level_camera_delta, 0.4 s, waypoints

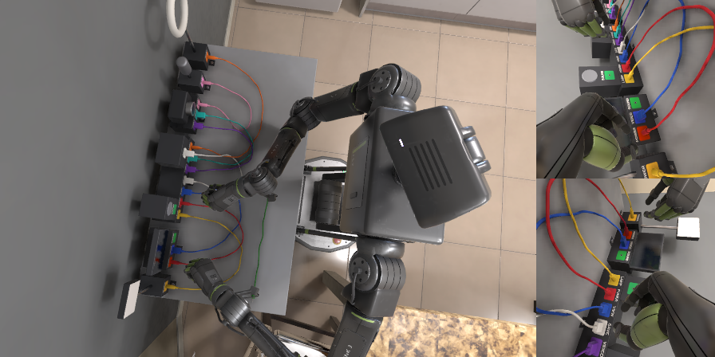R -186 1020 99, -67 63 39, -52 -2 -85, 8, tips 15 31 124, 15 63 125, 6 43 74, -10 41 66, -22 39 60. L -231 1021 -154, -70 70 -14, 22 2 -98, 7, tips 15 -31 124, 16 -62 125, 6 -43 74, -10 -40 66, -21 -39 59. Base. Camera 1131, 0 99 14, 100 -1 0

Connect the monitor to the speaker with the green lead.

R588501548500554499499t500500500i500500500m500500500r500500500l500500500 L573500471500448494499t500500500i500500500m500500500r500500500l500500500
